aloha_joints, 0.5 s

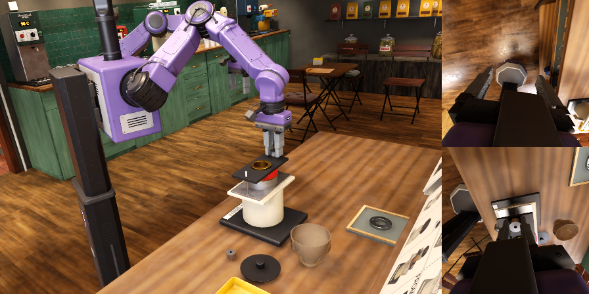R joints 132 -10 -63 118 75 -69 -88, 330 -516 205, 0 0 -100, 33 -94 0, 23. L joints 130 -7 29 64 5 -82 55, 586 36 254, 0 0 -100, 0 -100 0, 94. Torso joints 774. Base. Camera -288 -1295 633, 46 81 -38, 85 -52 -8
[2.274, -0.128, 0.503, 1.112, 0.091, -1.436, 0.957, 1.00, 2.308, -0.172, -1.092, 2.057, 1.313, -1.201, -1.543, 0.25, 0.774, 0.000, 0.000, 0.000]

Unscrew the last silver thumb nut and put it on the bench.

[2.273, -0.129, 0.503, 1.110, 0.091, -1.437, 0.957, 1.00, 2.369, -0.138, -1.051, 2.055, 1.224, -1.141, -2.339, 0.39, 0.773, 0.000, 0.000, 0.000]
